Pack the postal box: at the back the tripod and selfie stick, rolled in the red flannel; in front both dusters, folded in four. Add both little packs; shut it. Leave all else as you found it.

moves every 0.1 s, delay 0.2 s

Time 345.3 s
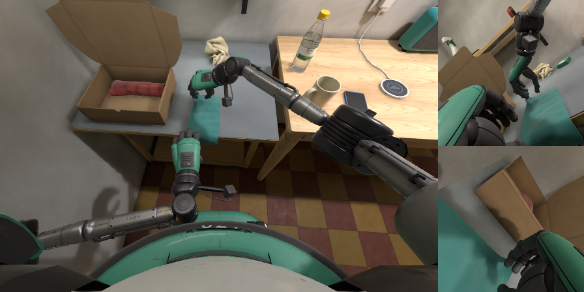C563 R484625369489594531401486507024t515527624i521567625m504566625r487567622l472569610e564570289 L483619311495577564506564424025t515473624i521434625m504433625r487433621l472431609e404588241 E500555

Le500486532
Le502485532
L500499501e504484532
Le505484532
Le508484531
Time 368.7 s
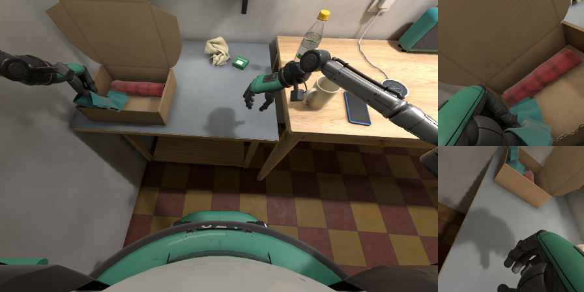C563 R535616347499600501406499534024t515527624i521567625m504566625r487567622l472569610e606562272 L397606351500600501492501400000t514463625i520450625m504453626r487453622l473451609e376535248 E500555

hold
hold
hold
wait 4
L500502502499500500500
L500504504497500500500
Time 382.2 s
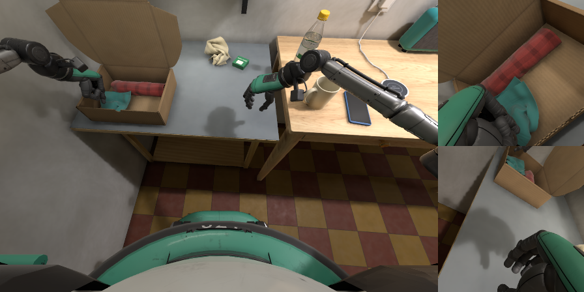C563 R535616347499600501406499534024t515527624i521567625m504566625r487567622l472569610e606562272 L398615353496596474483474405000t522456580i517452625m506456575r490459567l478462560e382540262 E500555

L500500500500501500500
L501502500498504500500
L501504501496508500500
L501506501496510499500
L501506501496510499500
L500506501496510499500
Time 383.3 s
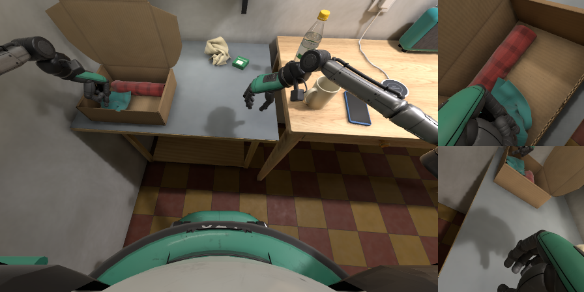C563 R535616347499600501406499534024t515527624i521567625m504566625r487567622l472569610e606562272 L398620353490593466459465416000t522456580i517452625m506456575r490459567l478462560e387543270 E500555

L501506500496510499500
L501506500496510499500
L501505500497507499500
L500505500498503500500
L500505500
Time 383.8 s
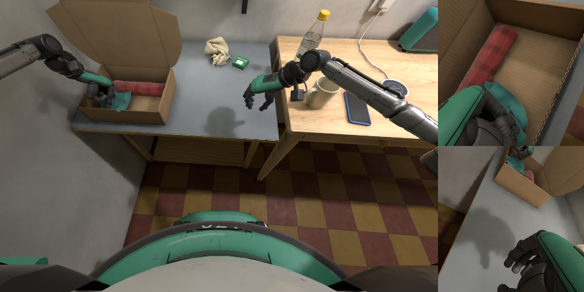C563 R535616347499600501406499534024t515527624i521567625m504566625r487567622l472569610e606562272 L399623353485591460444459428000t522456580i517452625m506456575r490459567l478462560e393546277 E500555

L499506500
L500506500
L501505500
L500505500
L500505500
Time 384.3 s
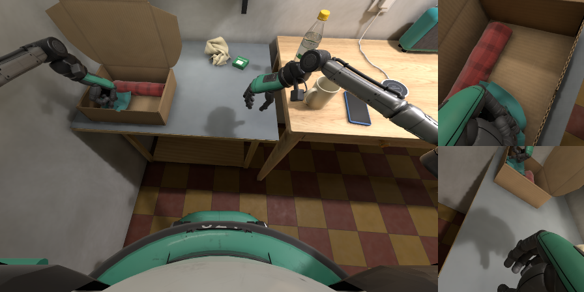C563 R535616347499600501406499534024t515527624i521567625m504566625r487567622l472569610e606562272 L399626353484590459442458430000t522456580i517452625m506456575r490459567l478462560e395547279 E500555

L500506500
L500505500
L500505500
L500505500
L501505499
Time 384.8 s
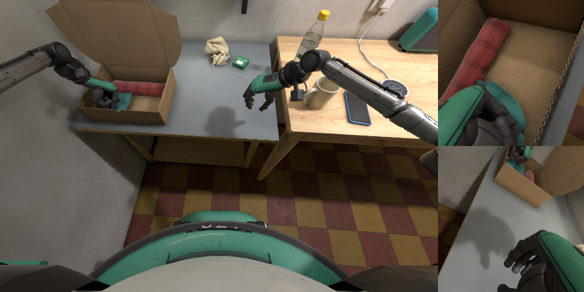C563 R535616347499600501406499534024t515527624i521567625m504566625r487567622l472569610e606562272 L399629353484590459442458430000t522456580i517452624m506456575r490459567l478462560e396549279 E500555

hold
L500501500
Li500499500
hold
hold
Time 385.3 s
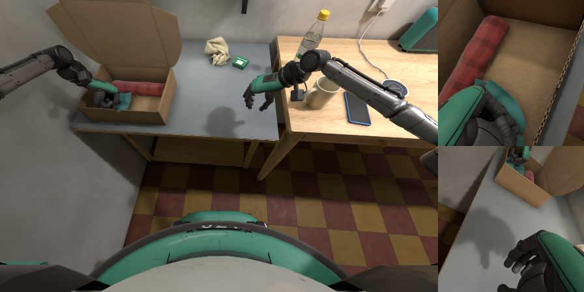C563 R535616347499600501406499534024t515527624i521567625m504566625r487567622l472569610e606562272 L399631353484590459442458430000t522456580i517453624m506456575r490459567l478462560e397550279 E500555

L502500499i500498501
L505500499i500498501
L506500499
L506499500
L506500500i499499500
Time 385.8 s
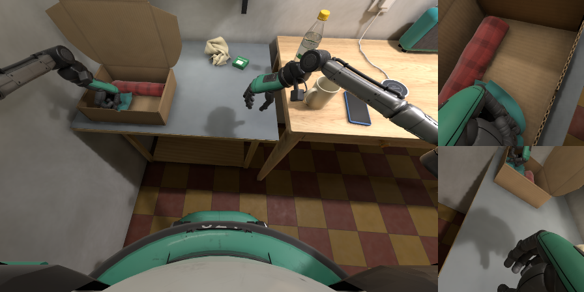C563 R535616347499600501406499534024t515527624i521567625m504566625r487567622l472569610e606562272 L400631353484590459442458430000t521456580i518453624m506456575r490459567l478462560e397550279 E500555

L506500500
L506500499
L505499499
L506500499i500501500
L506500499i500500501e499496500
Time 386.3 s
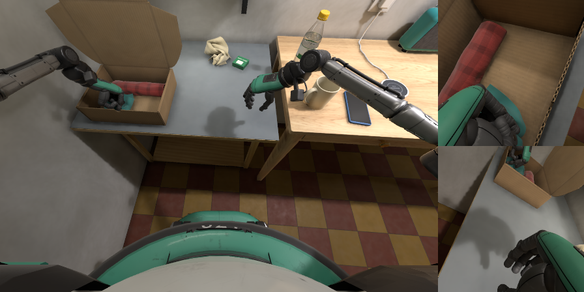C563 R535616347499600501406499534024t515527624i521567625m504566625r487567622l472569610e606562272 L403631353484590459442458430000t522456580i517452624m506456575r490459567l478462560e397550279 E500555

L506500499
L505499500
L505500500
L505500500
L506500499
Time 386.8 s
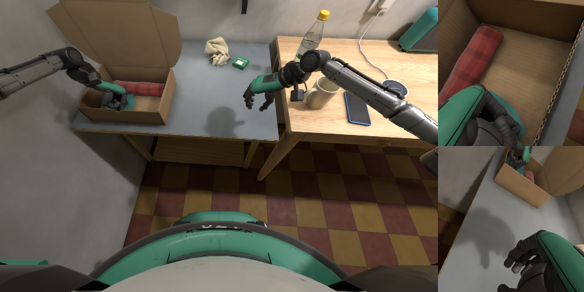C563 R535616347499600501406499534024t515527624i521567625m504566625r487567622l472569610e606562272 L406631353484590459442458430000t522456580i517453624m506456575r490459567l478462560e396549279 E500555

L505499499
L503499499
hold
L500500500
hold
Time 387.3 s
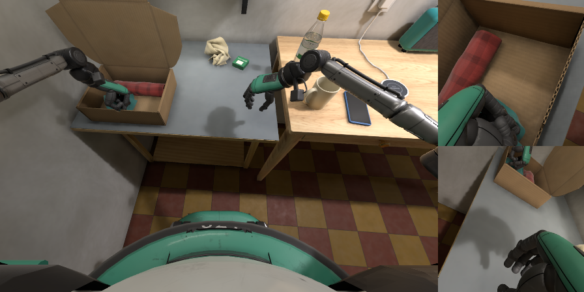C563 R535616347499600501406499534024t515527624i521567625m504566625r487567622l472569610e606562272 L409631352484590459442458430000t522456580i517453624m506456575r490459567l478462560e396549279 E500555

hold
L502497500
L504494500
L503493501
L502492501501500499500
L501491501
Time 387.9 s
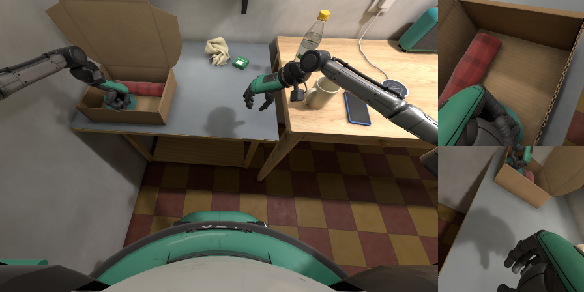C563 R535616347499600501406499534024t515527624i521567625m504566625r487567622l472569610e606562272 L410630353484590459442458430000t522456580i517453624m506456575r490459567l478462560e396549279 E500555

L500491501
L499490501
L498489501
L497488501
L496487501
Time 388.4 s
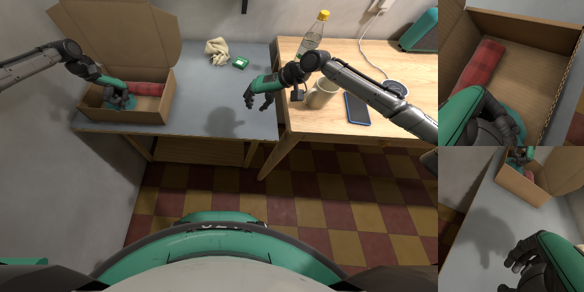C563 R535616347499600501406499534024t515527624i521567625m504566625r487567622l472569610e606562272 L410625353484590460442459430000t522456580i517453624m506456575r490459567l478462560e394547278 E500555

L495486501
L494485501
L493484501
L493485501
L495490501
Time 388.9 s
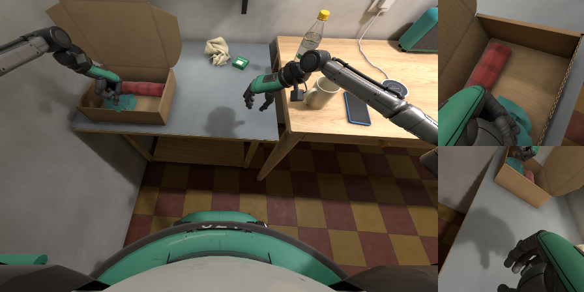C563 R535616347499600501406499534024t515527624i521567625m504566625r487567622l472569610e606562272 L407618354485590460442459430000t522456580i517453624m506456575r490459567l478462560e393544277 E500555

hold
hold
hold
L500500499502505499500
L500500498504511497500
L500500497505513496500
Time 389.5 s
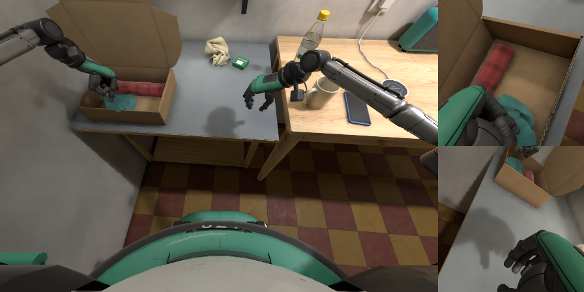C563 R535616347499600501406499534024t515527624i521567625m504566625r487567622l472569610e606562272 L405614354484590460442459430000t522456580i517453624m506456575r490459567l478462560e393543277 E500555

L500501497505512496500
L500500498505512496500
L500500498505512496500
L500501497505512495500
L500500497505512495500e497499497
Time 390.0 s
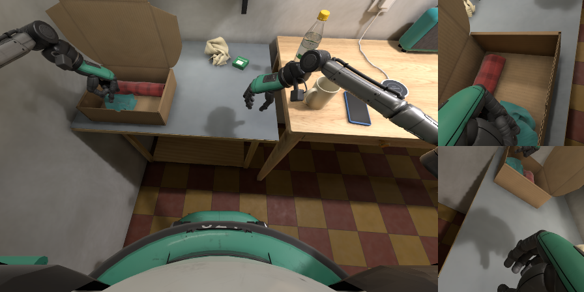C563 R535616347499600501406499534024t515527624i521567625m504566625r487567622l472569610e606562272 L405615354483594471425469441000t522456580i517453624m506456575r490459567l478462560e391544274 E500555

L499501497505512496500
L499500498505512496500
L499501498505512496500
L500500498505511496500
L500500498503507497500
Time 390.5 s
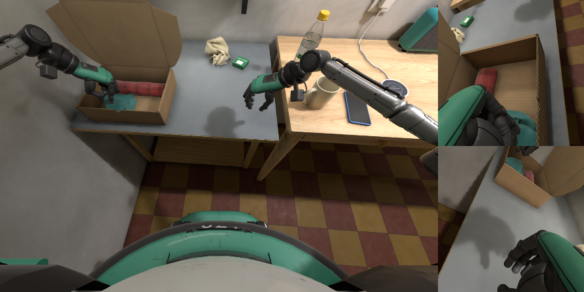C563 R535616347499600501406499534024t515527624i521567625m504566625r487567622l472569610e606562272 L405615353486598484412480458000t522456580i517453624m506456575r490459567l478462560e389545273 E500555

hold
hold
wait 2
Lt499500507i499490503m500500504r500501500
Lt498508529i499474505m499495522r500502513l501501505
Lt495531542i501459503m498472543r499491538l500499527
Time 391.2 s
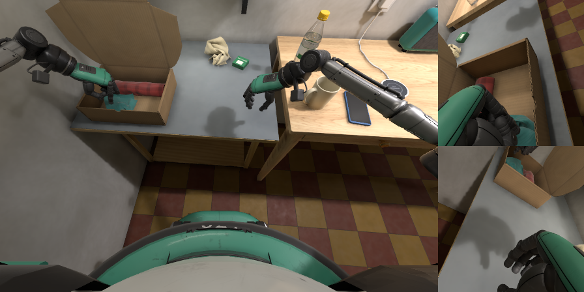C563 R535616347499600501406499534024t515527624i521567625m504566625r487567622l472569610e606562272 L405616353489599490407486466000t522456580i517453624m506456575r490459567l478462560e389546272 E500555

Lt495550535i503454498m498449544r498455554l497475546
Lt496548516i504468497m499448528r498438541l493440539
Lt499527503i503478496m500468510l494437517
Lt499512498i502490497m500483500r500475501l498461498
Lt500505499m500491499r500488498l500485493
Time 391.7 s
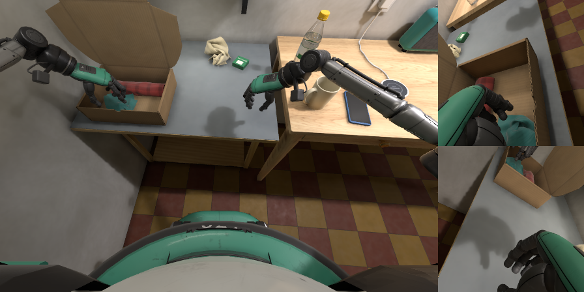C563 R535616347499600501406499534024t515527624i521567625m504566625r487567622l472569610e606562272 L405616353489599490407486466076t516499625i519404627m504412625r488424622l474439607e389546272 E500555

Lr500492499l500494496
Lt500494501i500502501m500503500r500501499l500503501
Lt500487501i500507500m500511500r500510500l500509504
Lt500485501i500511500m500512500r500511500l500512504
Lt500488500i500511500m500512500r500511500l500512502
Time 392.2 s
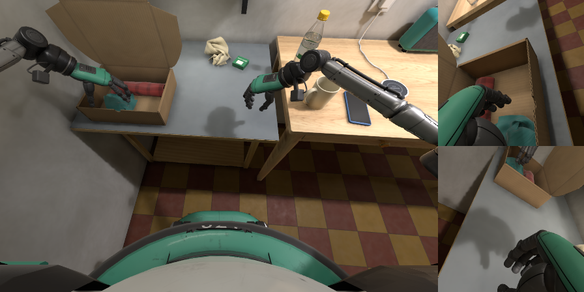C563 R535616347499600501406499534024t515527624i521567625m504566625r487567622l472569610e606562272 L405616353489599490407486466096t515511623i521397625m504395625r488395622l473401605e389546272 E500555

Lt499488500i500510500m500512500r500511500l500511500
Lt499487500i500512500m500512500r500511500
Lt500488500i500510500m500512500r500512500l499508499
Lt500490500i500511500m500512500r500512500l499511500
Lt500491500i500512500m500512500r500512500l500513500
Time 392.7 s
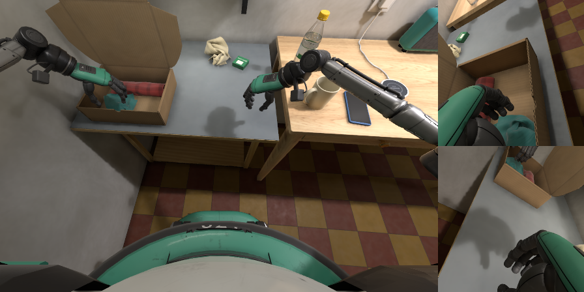C563 R535616347499600501406499534024t515527624i521567625m504566625r487567622l472569610e606562272 L405616353489599490407486466060t515489625i521414626m504415625r488414622l473421609e389546272 E500555

Lt500491500i500512500m500512500r500512500l500505500
Lt500490500i500513500m500511500r500512500l500504500
Lt500494500i500506500m500505500r500506500l500502500
Lt500496500i500505500m500504500r500504500
Lt500498499i500503499m500501500
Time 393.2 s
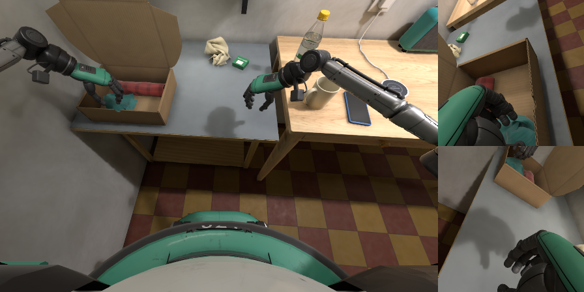C563 R535616347499600501406499534024t515527624i521567625m504566625r487567622l472569610e606562272 L405616353489599490407486466027t515475625i521432626m504433625r488432622l472432609e389546272 E500555

Lt501491497i500507498m500503499
Lt500498500i500502500m500501500
Lt501493498i500503499m500502499
Lt501490497i500504498m500503499
Lt500502501i500497500m500499500
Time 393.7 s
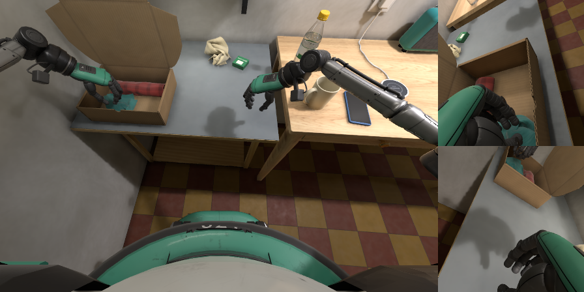C563 R535616347499600501406499534024t515527624i521567625m504566625r487567622l472569610e606562272 L405616353489599490407486466013t515467623i521440625m504437625r488436622l472435609e389546272 E500555

Lt499506502m500499501
Lm500498501
L500500500
L500502500500502499500
L500504499501505499500
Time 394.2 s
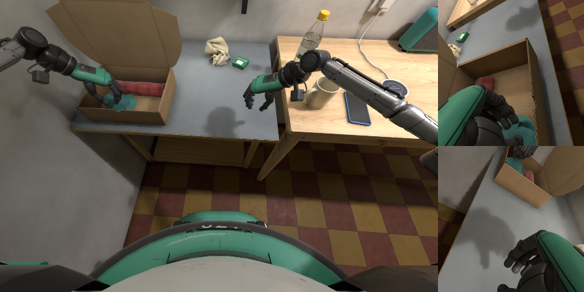C563 R535616347499600501406499534024t515527624i521567625m504566625r487567622l472569610e606562272 L405616353489599490407486466016t515468624i521437625m504437625r488436622l472435609e389546272 E500555

L500505499502506498500
L500506499502505498500
L500506499501505498500
L500505499501506498500
L501505499502506498500
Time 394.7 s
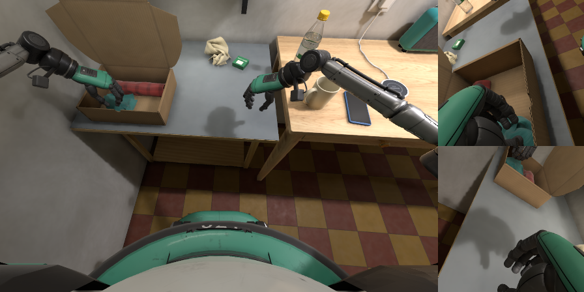C563 R535616347499600501406499534024t515527624i521567625m504566625r487567622l472569610e606562272 L405618352491599493404489474017t515469624i521437625m504437625r488436622l472435609e390547273 E500555

L500505499502506498500
L500506499501506497500
L500506499501506497500
L500505500502506498500
L500505500502507498500
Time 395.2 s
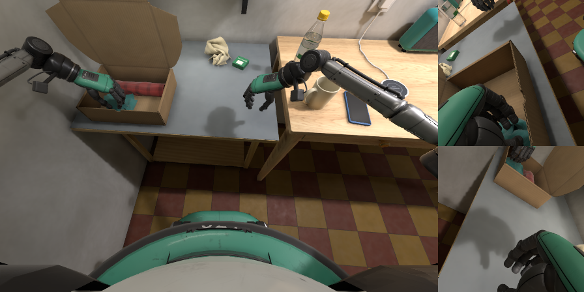C563 R535616347499600501406499534024t515527624i521567625m504566625r487567622l472569610e606562272 L406621352495600496401495485017t515469624i521437625m504437625r488436622l472435609e393549275 E500555

L500506499502507497500
L499506499501506497500
L500505499501504499500
L500505500
L500505500
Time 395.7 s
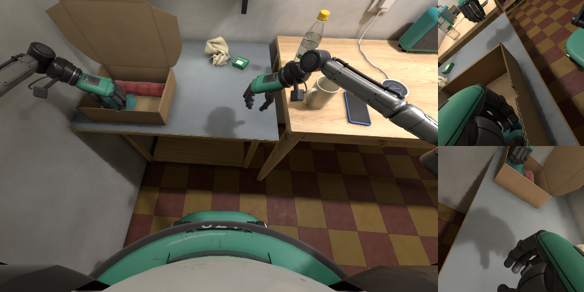C563 R535616347499600501406499534024t515527624i521567625m504566625r487567622l472569610e606562272 L406624352500600500400500496017t515469624i521437625m504437625r488436622l472435609e396552278 E500555

L500505500
L500505500
L500506500
L500506500
L500506499
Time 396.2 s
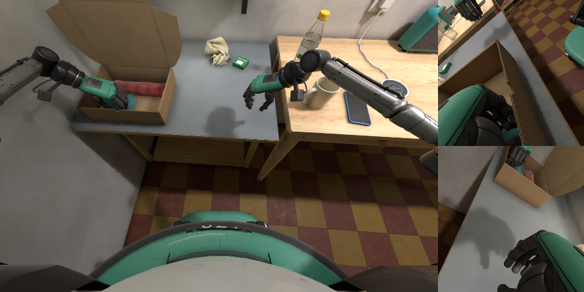C563 R535616347499600501406499534024t515527624i521567625m504566625r487567622l472569610e606562272 L406627352499600500400499497017t515469624i521437625m504437625r488436622l472435609e398553279 E500555

L500505499
L500505500
L500505500
L500504500
L500500500
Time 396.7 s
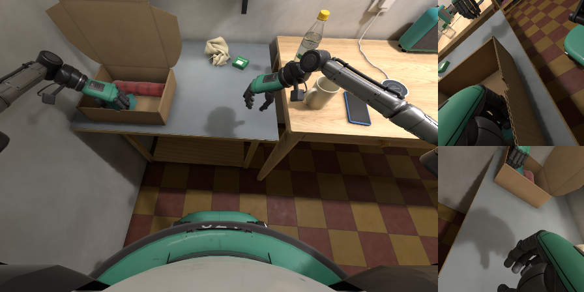C563 R535616347499600501406499534024t515527624i521567625m504566625r487567622l472569610e606562272 L406630352500600500400500497017t515469624i521437625m504437625r488436622l472435609e399554280 E500555

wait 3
Lt501500500
hold
Lt501502500i500499500m500499500r500499500l500499500
L500500499t501508500i500493500m500493500r500494500l500493500
Lt501516500i500488500m500488500r500491500l500488500
L499500499t501523500i500484501m500486500r500485500l500485500
